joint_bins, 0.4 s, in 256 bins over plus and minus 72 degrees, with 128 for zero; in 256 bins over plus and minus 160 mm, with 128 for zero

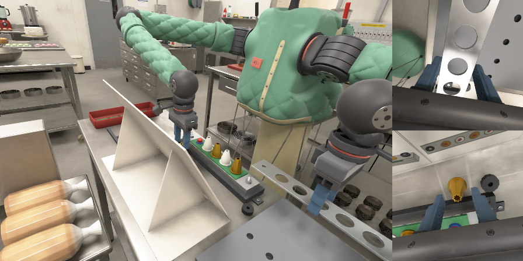R joints 98 22 -108 119 -91 73 -87, 579 67 891, 0 0 -100, 5 -100 0, 44. L joints 120 94 -121 133 88 -91 -47, 489 496 964, 0 0 -100, 100 5 0, 52. Torso joints 640. Camera 888 602 1273, -50 -73 -47, -84 53 7

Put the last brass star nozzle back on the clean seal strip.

125 127 126 127 124 126 129 102 128 128 128 128 128 128 128 96 128
